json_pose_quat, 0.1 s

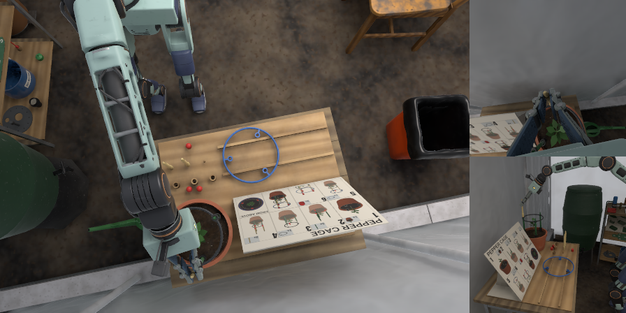R 830 225 362, 63 17 -76, 27 -96 1, 10. Base. Camera 688 327 1097, -17 0 -99, 3 100 0
{"arm": {"position": [0.830, 0.225, 0.362], "rotation": [0.042, -0.929, -0.129, -0.345], "gripper": 0.010}, "base": [0.000, 0.000, 0.000]}

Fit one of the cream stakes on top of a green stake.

{"arm": {"position": [0.830, 0.225, 0.363], "rotation": [0.042, -0.929, -0.129, -0.344], "gripper": 0.034}}
